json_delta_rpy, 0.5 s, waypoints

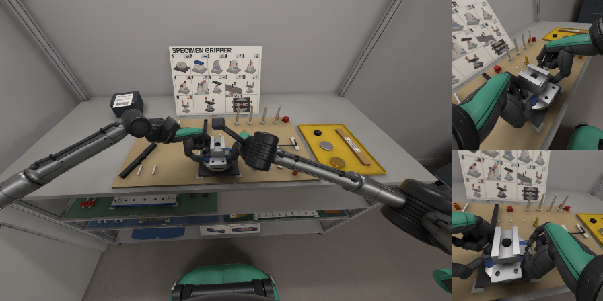R 476 -41 71, 21 40 -89, 90 -44 1, 5, tips 17 32 106, 18 61 108, 7 44 65, -10 42 57, -22 41 52. L 467 44 72, -25 -39 -89, -83 55 -1, 3, tips 17 -33 107, 19 -58 106, 6 -44 74, -10 -40 66, -21 -39 60. Base. Head -3 40. Camera 143 -5 456, 67 -4 -74, -5 -100 1

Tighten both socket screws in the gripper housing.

{"right": {"position": {"x": 2.4, "y": 0.0, "z": -1.4}, "rotation": {"roll": 0.0, "pitch": 0.2, "yaw": 0.0}, "grip": 0.04, "thumb": {"thumb_x": 0.7, "thumb_y": 0.5, "thumb_z": 1.1}, "index": {"index_x": 0.0, "index_y": 0.3, "index_z": 0.0}, "middle": {"middle_x": 0.0, "middle_y": -0.4, "middle_z": 8.9}, "ring": {"ring_x": 0.1, "ring_y": -2.3, "ring_z": 8.4}, "little": {"little_x": 0.7, "little_y": -1.3, "little_z": 7.3}}, "left": {"position": {"x": 0.4, "y": 0.1, "z": 4.5}, "rotation": {"roll": 0.6, "pitch": -0.5, "yaw": 5.3}, "grip": 0.11, "thumb": {"thumb_x": 0.0, "thumb_y": 0.2, "thumb_z": 0.0}, "index": {"index_x": -1.9, "index_y": -13.8, "index_z": 5.2}, "middle": {"middle_x": 0.0, "middle_y": 0.0, "middle_z": -0.3}, "ring": {"ring_x": -0.1, "ring_y": 0.0, "ring_z": 0.2}, "little": {"little_x": 0.6, "little_y": 0.0, "little_z": -0.1}}, "base": {"forward": 0.6, "left": 0.0, "turn_left": 0.0}}
